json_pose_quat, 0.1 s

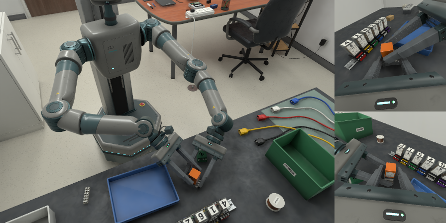R 902 -102 858, 79 31 -53, 37 -93 0, 52. L 902 -100 819, 32 -81 -50, -93 -37 0, 59. Camera 1155 -411 1607, -56 40 -72, 57 82 1
{"right": {"position": [0.902, -0.102, 0.858], "rotation": [0.092, -0.859, -0.163, -0.477], "gripper": 0.052}, "left": {"position": [0.902, -0.100, 0.819], "rotation": [0.282, 0.717, -0.486, 0.413], "gripper": 0.059}}

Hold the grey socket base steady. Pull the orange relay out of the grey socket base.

{"right": {"gripper": 0.015}, "left": {"position": [0.902, -0.100, 0.809], "rotation": [0.283, 0.716, -0.485, 0.415], "gripper": 0.050}}
